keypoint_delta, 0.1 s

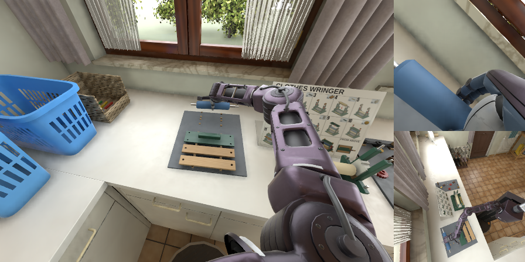R 87 466 643, 2 98 17, 10 -17 98, 35, tips 12 16 104, 20 63 105, 6 64 105, -8 34 48, -18 34 44. Base. Head -28 46. Camera 562, 0 72 69, 100 0 0

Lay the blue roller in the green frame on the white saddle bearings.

R505445462499497513491502484t504532489i498484496m499485495r500500500l500501499 B500500500
